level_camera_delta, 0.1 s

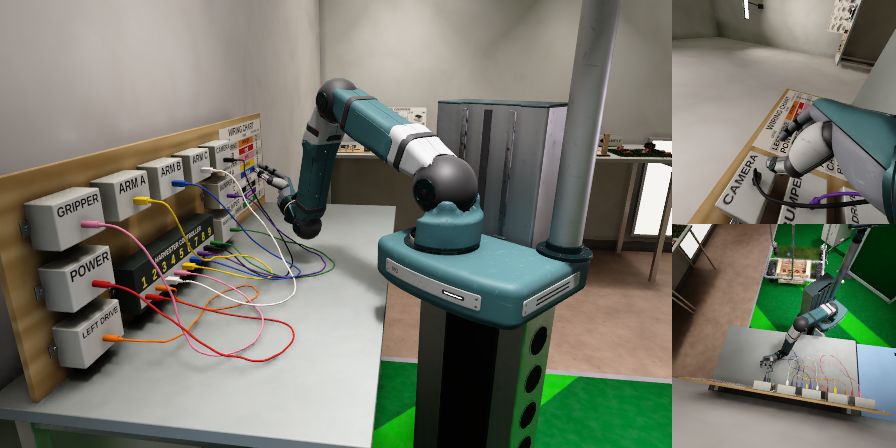R -222 253 1306, -82 -56 14, 17 1 99, 18, tips 15 23 124, 15 70 125, 6 43 74. Base. Camera 491, 0 31 95, 100 1 0

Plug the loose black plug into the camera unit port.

R527497512501505501499t500501500i500501500m500500500 B500500500
